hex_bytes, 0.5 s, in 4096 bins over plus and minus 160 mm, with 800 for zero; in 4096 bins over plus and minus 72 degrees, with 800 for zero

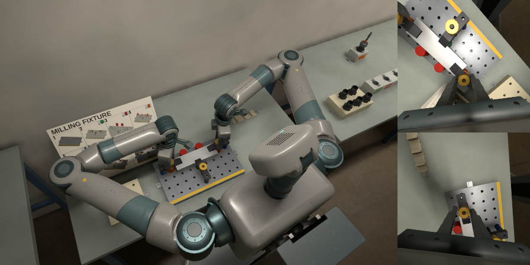R 131 1036 633, 0 100 0, 11 0 -99, 41. L -84 1035 528, 0 100 0, -19 0 -98, 41. Base. Camera 1136, 3 83 55, 100 -4 0

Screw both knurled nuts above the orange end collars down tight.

8047FF8017FE800797FE18008008007FC7FE79BFE2800800800
